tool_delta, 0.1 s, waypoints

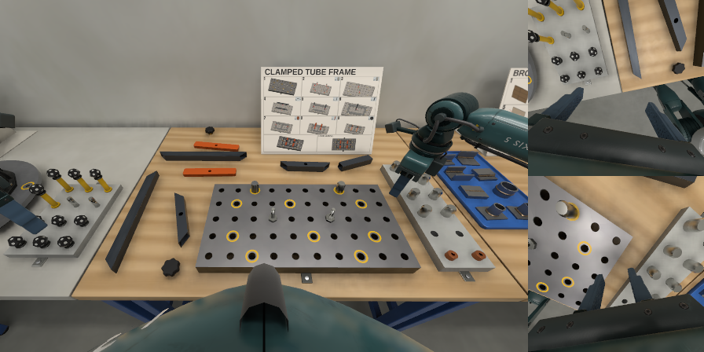R 350 398 360, -1 100 0, 71 0 71, 42. L -431 298 209, 0 100 0, 90 0 -44, 110. Base. Head 0 45. Camera 1352, 0 71 71, 100 0 0

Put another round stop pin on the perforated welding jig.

R439530504500499500500 L501500500500501499500 B500499500 E499500
